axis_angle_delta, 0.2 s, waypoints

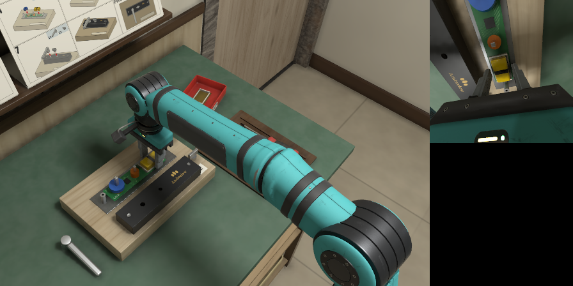R 824 -43 77, 0 0 -100, 100 7 0, 44. Base. Camera 250 427 992, 41 -52 -75, -72 -69 8

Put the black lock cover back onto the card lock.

position: -0.6 0.3 1.7
